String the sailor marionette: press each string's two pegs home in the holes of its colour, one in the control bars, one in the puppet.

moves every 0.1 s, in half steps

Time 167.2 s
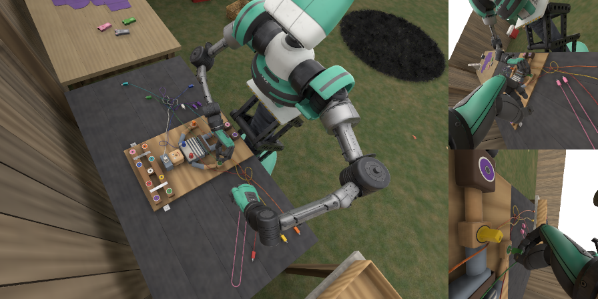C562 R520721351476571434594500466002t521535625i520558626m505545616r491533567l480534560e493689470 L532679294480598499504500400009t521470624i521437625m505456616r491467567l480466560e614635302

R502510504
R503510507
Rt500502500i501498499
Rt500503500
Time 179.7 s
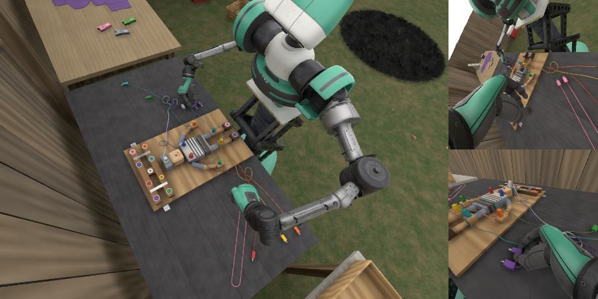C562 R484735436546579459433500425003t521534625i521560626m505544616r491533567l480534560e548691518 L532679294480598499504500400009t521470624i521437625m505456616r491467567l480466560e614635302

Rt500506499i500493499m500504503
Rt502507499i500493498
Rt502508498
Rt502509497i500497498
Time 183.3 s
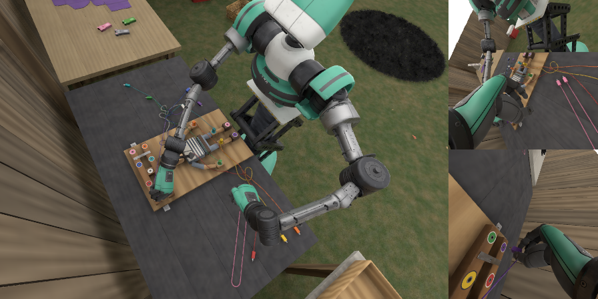C562 R454718308434571474537501407000t524537625i521561626m505544616r491533567l480534560e496670422 L532679294480598499504500400009t521470624i521437625m505456616r491467567l480466560e614635302

hold
hold
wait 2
R500500500
hold
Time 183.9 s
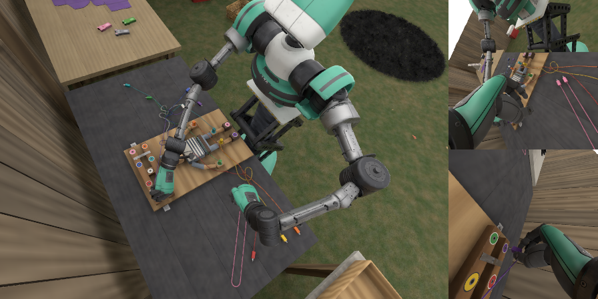C562 R454718308435571474537500407000t524537625i521561626m505544616r491533567l480534560e496670422 L532679294480598499504500400009t521470624i521437625m505456616r491467567l480466560e614635302

hold
hold
hold
R500500500
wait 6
R499502504
R500506507
R500508507e492498509
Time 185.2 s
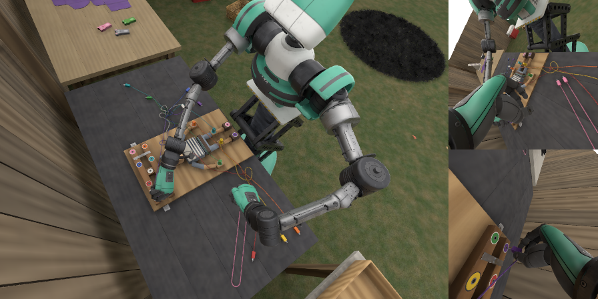C562 R454719309435571474537500407000t524537625i521561626m505544616r491533567l480534560e496670423 L532679294480598499504500400009t521470624i521437625m505456616r491467567l480466560e614635302

R499506504e491492506
hold
hold
hold
R502504501
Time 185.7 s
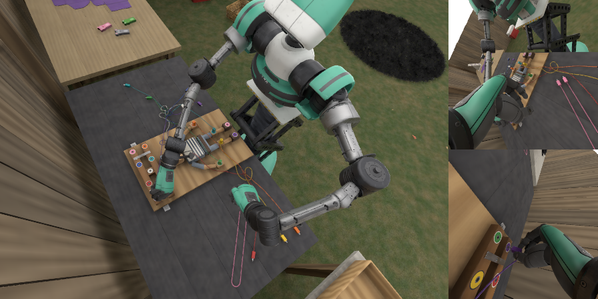C562 R454720309435571474537500407000t524537625i521561626m505544616r491533567l480534560e495669424 L532679294480598499504500400009t521470624i521437625m505456616r491467567l480466560e614635302

R502508501e498496499
R502510501e498494499
R500508500e497492498
R504510498e501496496
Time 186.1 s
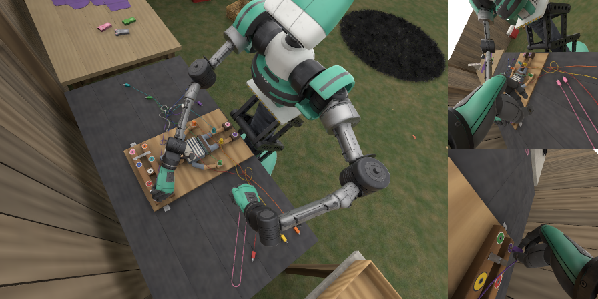C562 R454721309435571474537500407000t524537625i521561626m505544616r491533567l480534560e495668423 L532679294480598499504500400009t521470624i521437625m505456616r491467567l480466560e614635302

R507512497e502496497
R508510498500498500500
hold
hold
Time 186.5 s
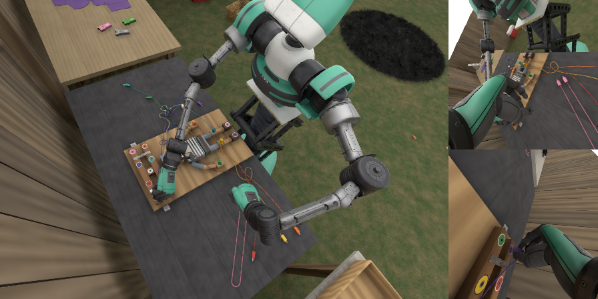C562 R455722309434570473538500407000t524536625i521560626m505543615r491533567l480534560e495668423 L532679294480598499504500400009t521470624i521437625m505456616r491467567l480466560e614635302

hold
hold
hold
hold
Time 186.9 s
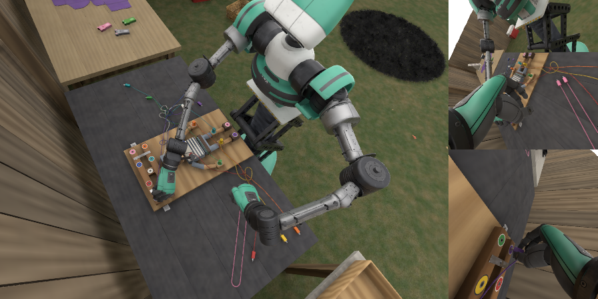C562 R455722309434570473538500407000t524536625i521560626m505543615r491533567l480534560e495668423 L532679294480598499504500400009t521470624i521437625m505456616r491467567l480466560e614635302

hold
hold
hold
hold
hold
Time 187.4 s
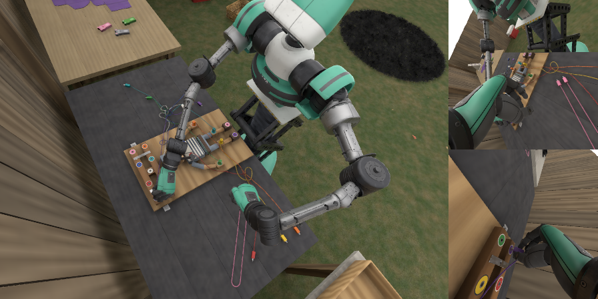C562 R455722309435571473538500407000t524537625i521560626m505544615r491533567l480534560e495668423 L532679294480598499504500400009t521470624i521437625m505456616r491467567l480466560e614635302

hold
Rt496499499m500501501
Rt494498498m500502502
Rt494498498m500503503
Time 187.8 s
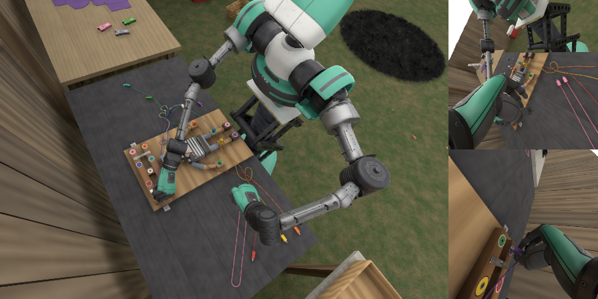C562 R456722309435571473538500407002t520534624i521560626m505543615r491533567l480534560e495668423 L532679294480598499504500400009t521470624i521437625m505456616r491467567l480466560e614635302

Rt497499498
Rt501501500m499505504
Rt501505501m499506505
hold
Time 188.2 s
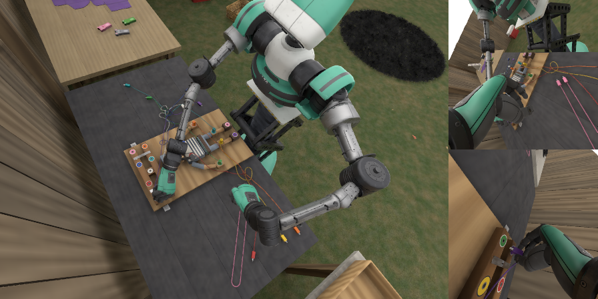C562 R455723309435571473538500407005t519533625i521558625m504548619r491533567l480534560e495668423 L532679294480598499504500400009t521470624i521437625m505456616r491467567l480466560e614635302

Rt504505501m501497497
Rt505507500m501495496
Rt504509498m500493495
Rt502510497m500497498
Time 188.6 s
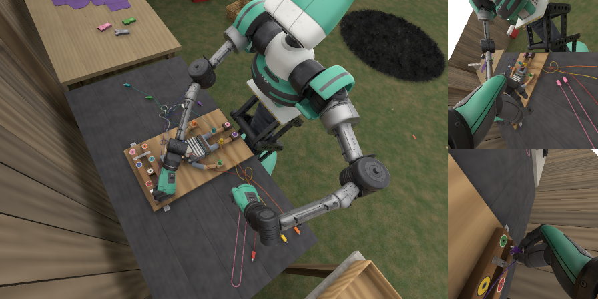C562 R455723309435571473538500407000t523535626i521559626m505542615r491533567l480534560e495668423 L532679294480598499504500400009t521470624i521437625m505456616r491467567l480466560e614635302

Rt501505497m500501500
Rt501501498
R500492500
R500482500t497501500m500501501
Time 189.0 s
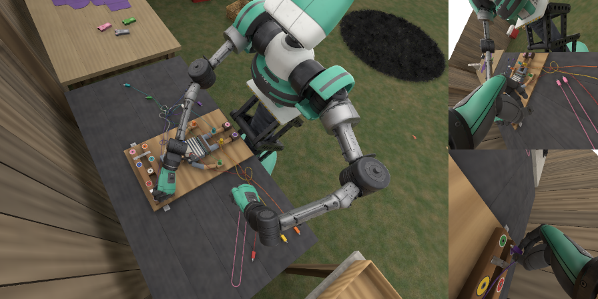C562 R456722309435571473538500407003t523533625i521558625m505544615r491533567l480534560e495668423 L532679294480598499504500400009t521470624i521437625m505456616r491467567l480466560e614635302

R500472500t495504500
R499468502t496507500
R500474500t499509498
Rt502511497
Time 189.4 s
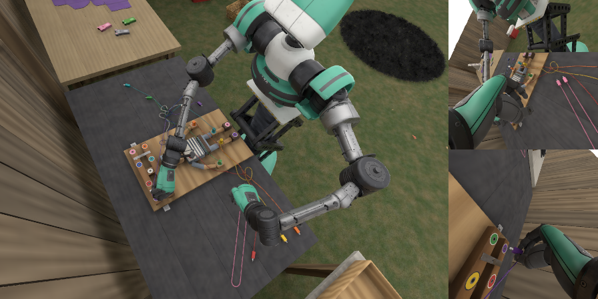C562 R455717309435571473538500407002t519534626i521559626m505544616r491533567l480534560e493666424 L532679294480598499504500400009t521470624i521437625m505456616r491467567l480466560e614635302

hold
hold
hold
hold
hold
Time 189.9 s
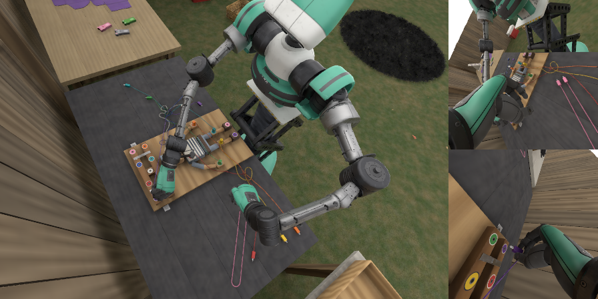C562 R455717309435571473538500407001t520536625i521560626m505544616r491533567l480534560e493666424 L532679294480598499504500400009t521470624i521437625m505456616r491467567l480466560e614635302

R497480508500502500500
R494462520501506498500
R483456548504518491500
R472468575506530480500
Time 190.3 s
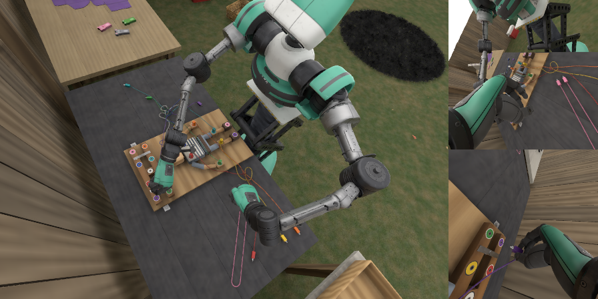C562 R453711315436574480530500405001t521537625i521560626m505544616r491533567l480534560e489665428 L532679293480598499504500400009t521470624i521437625m505456616r491467567l480466560e614635302

R461480599506542473500
R457490608505546470500 L499500502
R456496615505550467500e469504573 L493510503
R456500615503550466500e472502575 L487524506500502500500
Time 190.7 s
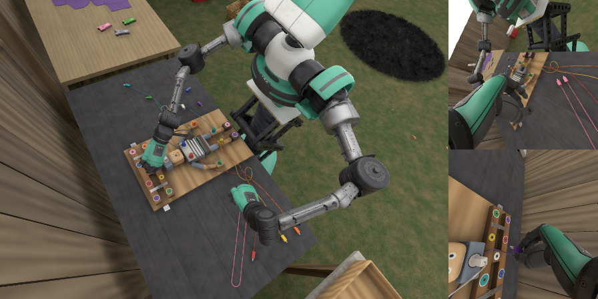C562 R446709337449586500499499400001t521537625i521560626m505544616r491533567l480534560e482667442 L531680294480598499504500400009t521470624i521437625m505456616r491467567l480466560e613635302

R455504616499550466500 L477540509499512504500
R455510616496550466500 L472550510499522509500
R453518615492550468500 L466554511501528513500
R456530615490550467500 L466558511501532513500
